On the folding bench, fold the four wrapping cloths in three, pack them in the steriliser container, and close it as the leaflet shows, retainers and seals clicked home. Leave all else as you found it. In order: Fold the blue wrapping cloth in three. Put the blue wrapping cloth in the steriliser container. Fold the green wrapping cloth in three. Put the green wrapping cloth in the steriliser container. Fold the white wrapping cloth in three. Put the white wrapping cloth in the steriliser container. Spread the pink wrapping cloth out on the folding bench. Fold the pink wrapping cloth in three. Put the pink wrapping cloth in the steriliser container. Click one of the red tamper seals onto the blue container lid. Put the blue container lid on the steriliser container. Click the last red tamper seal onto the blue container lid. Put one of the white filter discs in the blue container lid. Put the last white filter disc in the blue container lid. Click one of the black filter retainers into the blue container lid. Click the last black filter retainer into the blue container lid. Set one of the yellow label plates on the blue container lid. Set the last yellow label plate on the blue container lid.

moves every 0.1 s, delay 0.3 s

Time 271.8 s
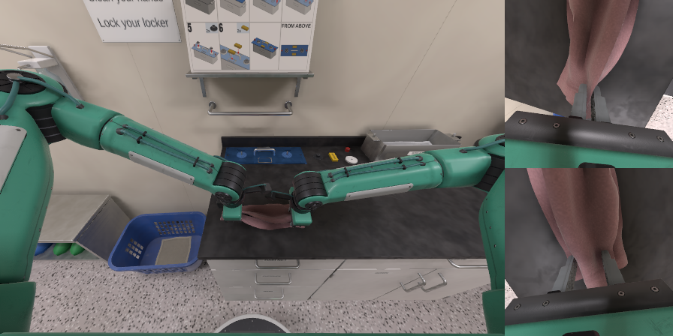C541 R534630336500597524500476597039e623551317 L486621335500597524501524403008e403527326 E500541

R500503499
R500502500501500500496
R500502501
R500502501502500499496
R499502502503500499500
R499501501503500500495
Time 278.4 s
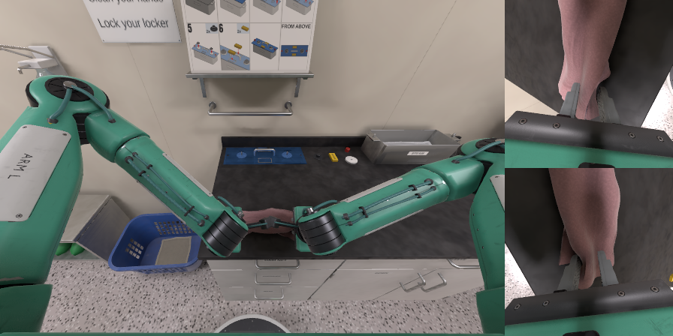C541 R535627327500585553500447585028e621554318 L486626327500585553500553415028e415531331 E500541

R499488491491500500500 L499488491491500500500e489486493
R499488493490500500500 L500488493490500500500
R500489501489500500500 L500489502489500500500
R500490510488500500500 L499490510488500500500
R499490513488500500500 L499491513488500500500
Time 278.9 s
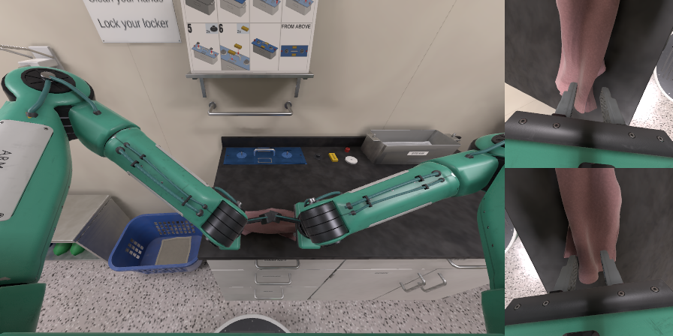C541 R535623324500591541500459591036e623550317 L486622324500591542500542409036e411526328 E500541

R499490513488500500500 L499491513488500500500
R500490513488500500500 L499490513488500500500
R500491513488500500500 L500491513488500500500
R500497515490500500500 L500497515489500500500
R500503518491500500500e496502504 L500504518491500500500
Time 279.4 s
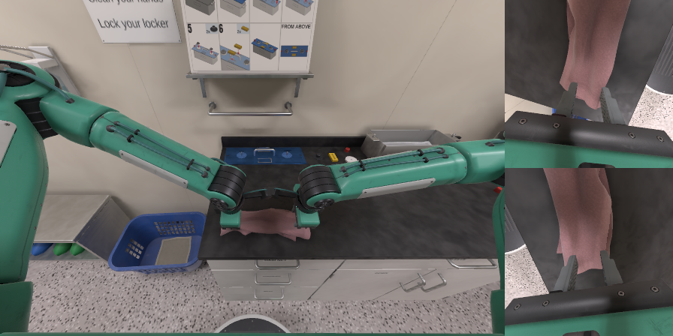C541 R535618330500598519500481598036e625545314 L485617330500598520500520402036e402524324 E500541

R500506519491500500500e493503506 L499506520491500500500
R499504518492500500500 L499505518492499500500
R499502510495500500500 L499502510
R500500502 L500500502499500500500
hold
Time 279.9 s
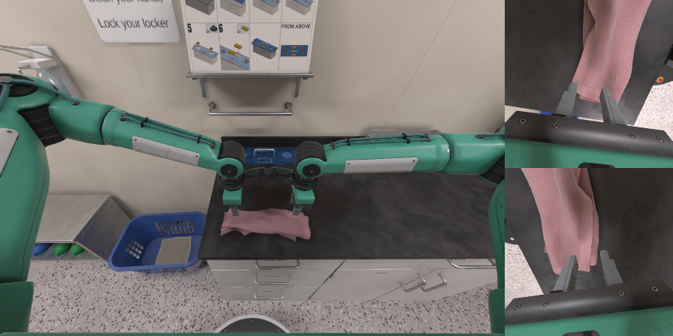C541 R534619340500600501500499600036e623546316 L485618340500600501500501400036e400530325 E500541

hold
hold
R500501498500501500500 L500501499
R502505491500503500500 L503505496500503500500
R504510482501506500500 L505510493500506500497
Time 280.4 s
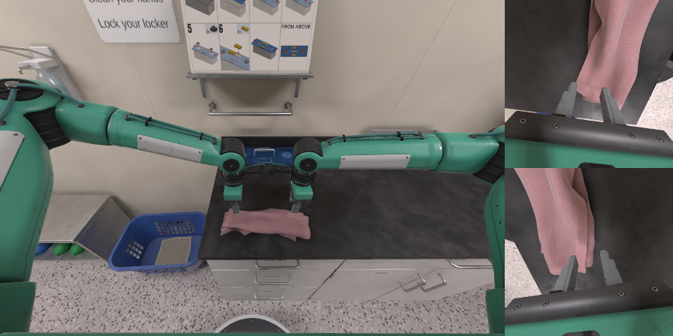C541 R535619341500600500500500600036e623546316 L486618340500600500500500400036e400530326 E500541

R505512478501507500500 L507512492501507500500
R505512479500506500500 L507512493501507500500
R503510487500504500500 L504511495e508505504
R501509495 L500510498
R499509499 L499508499500500500500
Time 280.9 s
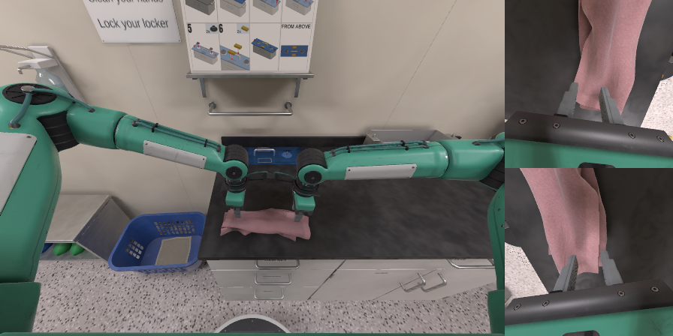C541 R537625333500600500509500600036e626549314 L488623338500600500491500400033e403533328 E500541

R499508499 L499507499
R500504499500500500497 L500504499
R500501500500500500508 L500501499
Re499498501
R499499499
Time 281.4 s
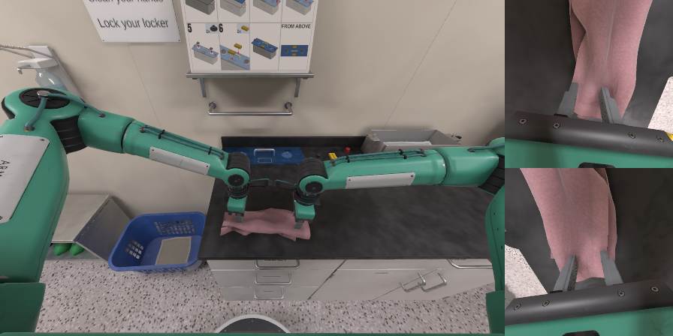C541 R537629331500600500511500599032e626551314 L489628337500600500490500401033e405535329 E500541

hold
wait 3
L499500499
R499501499 L499501499
hold
R500501499 L500501499
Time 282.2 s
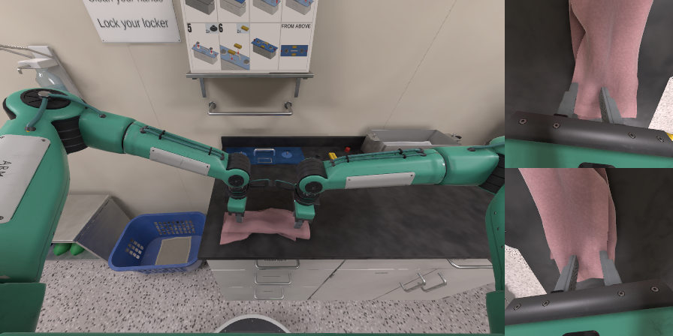C541 R537629332500600500511500599034e626551315 L489628338500600500490500401033e405535329 E500541

R500501499 L500501499
R500502499 L500501499
L499501499
R500500499500500500494 L499501499500500500495
L500501499
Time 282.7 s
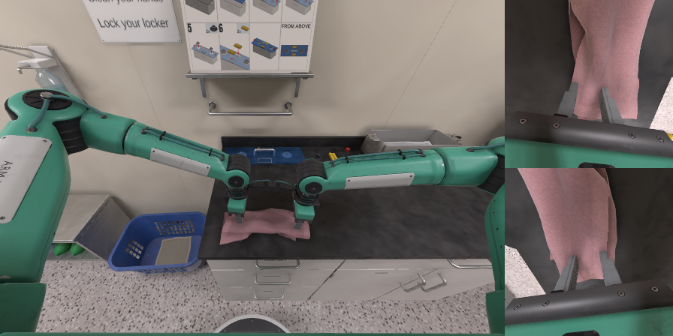C541 R537630332500600500510500599034e626551315 L489629338500600500490500401033e405536329 E500541

R499501499
hold
R500500499500500500495 L499501499500500500494
R500500499
R500501499
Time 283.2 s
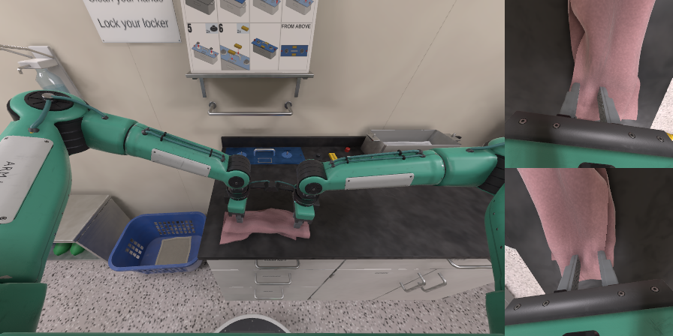C541 R537630332500600500510500599028e625551315 L489629338500600500490500401028e405536329 E500541

hold
hold
R500501499
R500501499500500500494 L500501499500500500494
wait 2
L499501500
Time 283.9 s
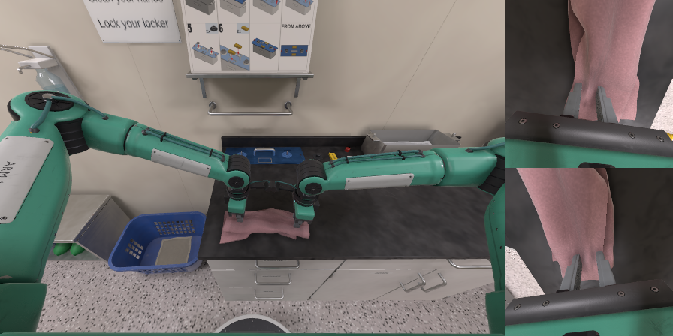C541 R537630332500600500510500599023e626551315 L489629338500600500490500401022e405536329 E500541

R500501499500500499493 L499501500501500500494
hold
R499502499500500500493 L499501499500500500494
R499502499500500500493 L499501499500500500494
R500502499
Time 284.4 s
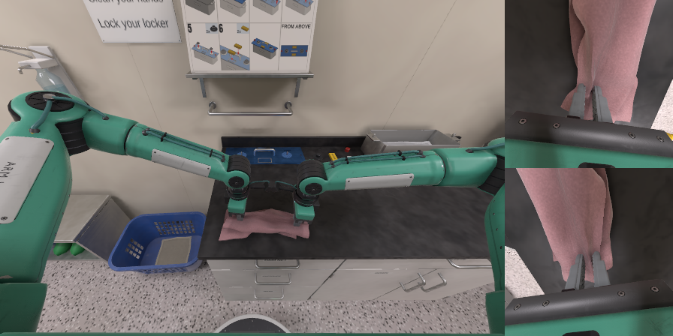C541 R537630332500600500510500599013e625551315 L489629338500600500490500401012e405536329 E500541

R500501499
hold
L500501499500500500490
hold
R500501499
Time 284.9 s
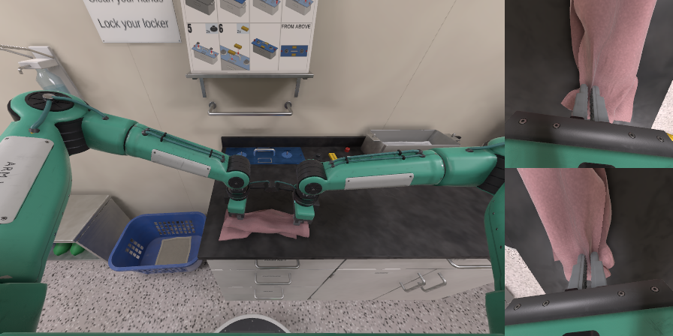C541 R537630332500600500510500599007e626551315 L489629338500600501490501401005e405536329 E500541

hold
hold
R499501500
hold
hold
R500501499
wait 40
R499494499 L499493498
R499487498 L499486497
R499483497 L500482497
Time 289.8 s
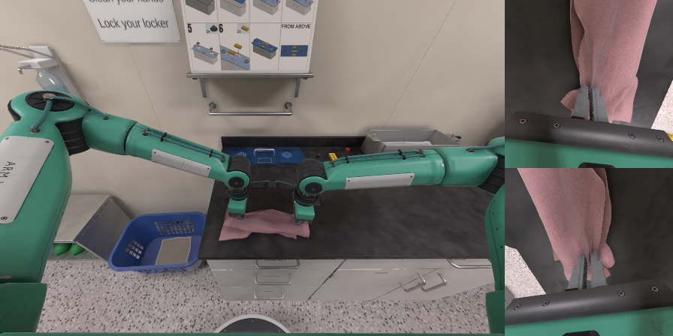C541 R537629332500600500510500599007e626551315 L489629338500600501490500400004e405536329 E500541

R500483497500500501500 L500481498
R500483497 L500481498499500500500
R499484497 L500483498
R499490498 L499489498
hold
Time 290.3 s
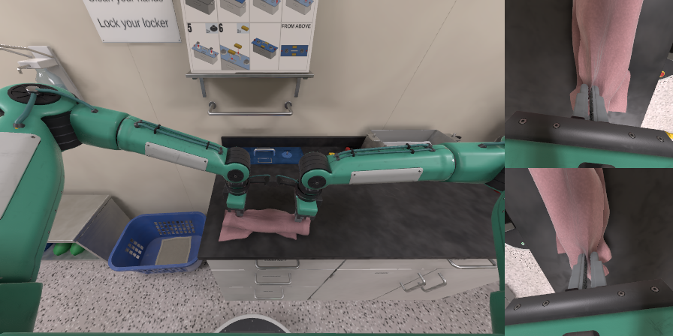C541 R537622331499600500510500599007e627548313 L489621337500600500490500401004e403532328 E500541

R500499499
hold
R499497499 L500497499
R499486501499498500500 L500486500501498500500e499491497
R500473504499496499500 L500474501501496499500e497485494
R500466505500495499500 L500467501501496499500e497484493
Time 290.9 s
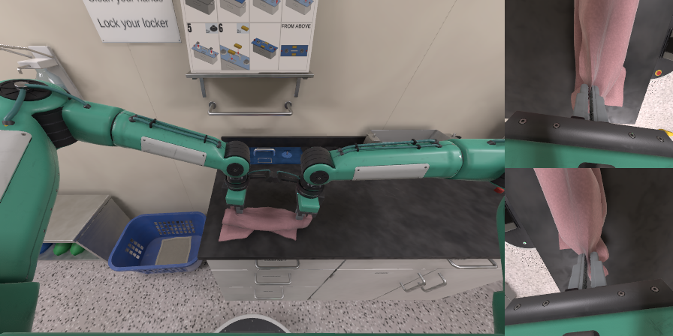C541 R537619331499600500510500599007e627546313 L489618336500600499490499401004e403531327 E500541

R499467505500496500500 L499467501500496500500e497485493
R500467507500497500500 L500466502500497500500e498485493
R501465509 L501466504e498486493
R500464509 L500465504
R499467508e496485499 L500467504
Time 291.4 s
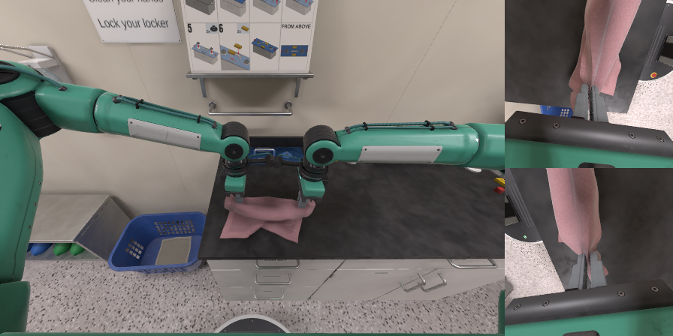C541 R537603334500600500503500600007e627539311 L489602338501600500496500400004e401522323 E500541

R499479505e498489499 L500479502
R500493501 L499493500
hold
hold
hold
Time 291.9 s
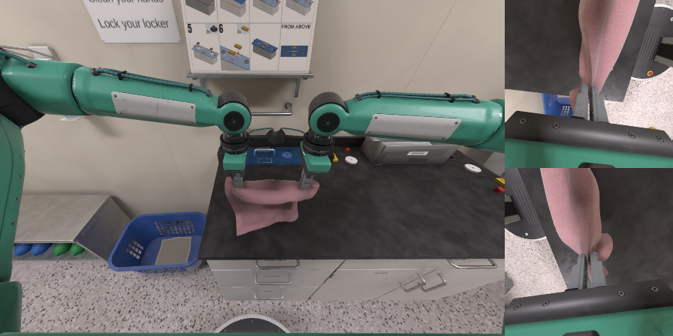C541 R537590338500600500503500600007e626533310 L489589339501600500496500400004e400517320 E500541

hold
hold
hold
hold
hold
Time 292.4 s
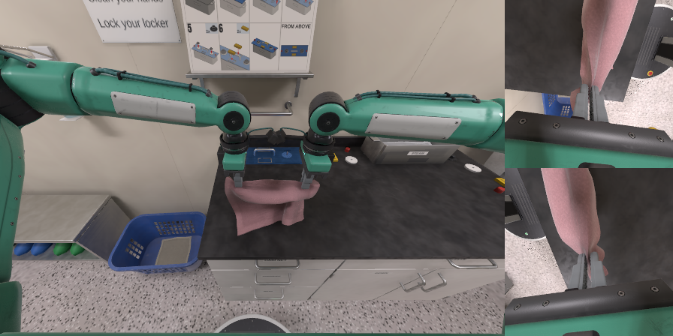C541 R537590338500600500503500600007e626533310 L489589339501600500496500400004e400517320 E500541

hold
hold
hold
hold
hold
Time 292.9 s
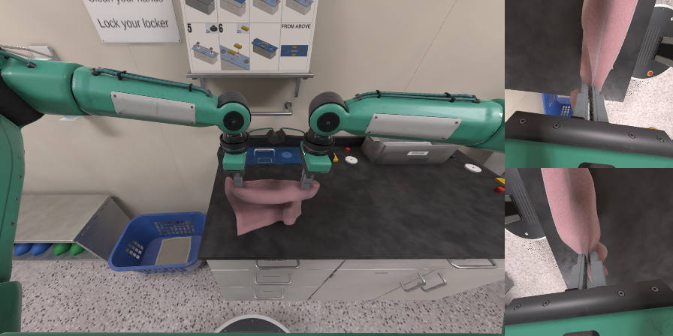C541 R537590338500600500503500600007e626533310 L489589339501600500496500400004e400517320 E500541

hold
hold
hold
hold
R498510502500499500500 L499500508500498501500
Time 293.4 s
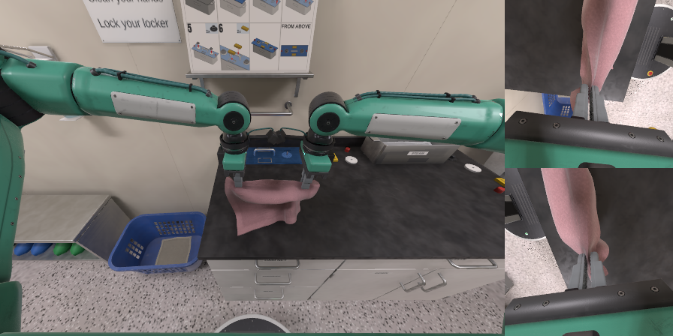C541 R537590338500600500503500600007e626533310 L489589339501600500496500400004e400517320 E500541

R497521505500498500500 L499502518500497501500
R496526507500498500500 L499503523500497500500
R496525507501498500500 L499503523500497500500
R496521508 L499507522e507507506
R496516509 L499512521e508509507
